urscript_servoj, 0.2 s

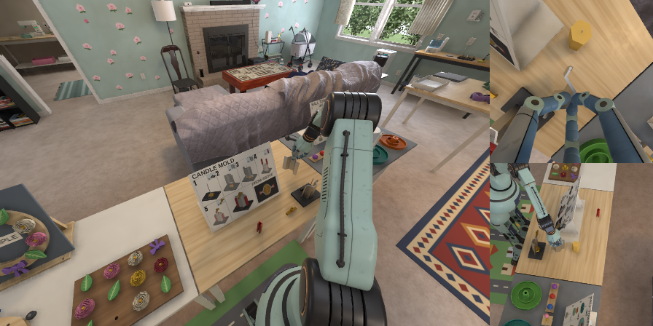R joints 46 47 78 23 48 13, 471 -411 156, 23 8 -97, 29 -96 -1, 0, tips 0 -10 146, 5 4 145, -4 4 146. Torso joints 309. Base. Camera 39 168 784, 60 -36 -71, -52 -86 0
servoj([0.7948, 0.8175, 1.3623, 0.3932, 0.8298, 0.2273])
rq_move(255)
set_thumb([0.000, -0.010, 0.146])
set_index([0.005, 0.004, 0.145])
set_middle([-0.004, 0.004, 0.146])
set_torso([0.309])
set_base([0.000, 0.000, 0.0000])

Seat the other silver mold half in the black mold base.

servoj([0.8026, 0.8466, 1.4235, 0.4213, 0.7553, 0.1310])
rq_move(210)
set_thumb([0.000, 0.012, 0.131])
set_index([-0.021, -0.012, 0.122])
set_middle([0.022, -0.012, 0.122])
